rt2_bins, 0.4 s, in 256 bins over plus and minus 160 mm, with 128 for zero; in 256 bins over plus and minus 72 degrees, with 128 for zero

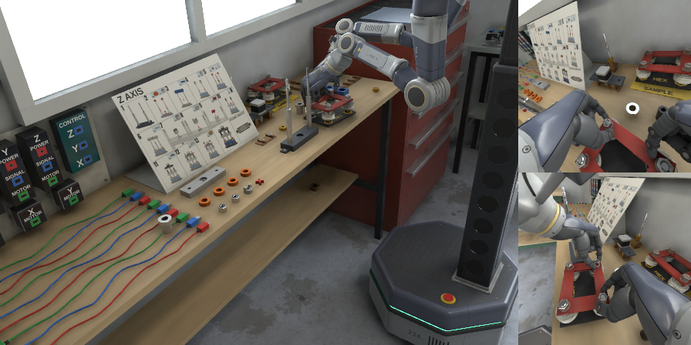R 462 51 79, -42 32 -85, 61 79 0, 11, tips 15 28 124, 16 63 126, 7 45 63, -10 41 56, -22 41 51. L 476 152 80, 23 -21 -95, -67 -74 0, 10, tips 15 -29 124, 16 -64 126, 7 -45 63, -10 -42 56, -22 -42 51. Base. Camera -336 1414 698, 56 -65 -51, -79 -61 -8

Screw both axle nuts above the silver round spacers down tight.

0 129 128 128 128 128 169 223 129 129 128 128 130 128 128 127 130 128 128 130 128 127 130 128 127 128 128 128 163 224 128 128 128 128 127 127 128 128 131 128 129 131 128 129 130 128 128 128
